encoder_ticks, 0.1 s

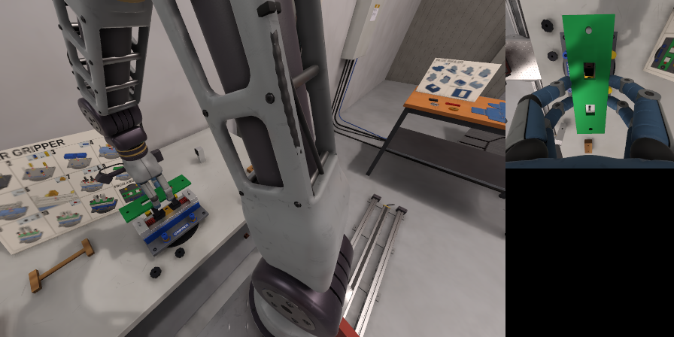R joints -10 14 123 0 43 9, 691 79 167, 0 1 -100, 100 2 0, 50, tips 19 -32 146, 18 33 146, -18 33 146, -18 -33 146. Torso joints 435. Base. Camera 258 129 564, 51 -54 -66, -73 -69 0
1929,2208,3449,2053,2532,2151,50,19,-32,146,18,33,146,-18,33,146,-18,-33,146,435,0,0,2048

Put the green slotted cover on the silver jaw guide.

1931,2213,3456,2048,2523,2151,35,19,-10,140,18,1,136,-18,1,136,-18,-1,136,435,0,0,2048
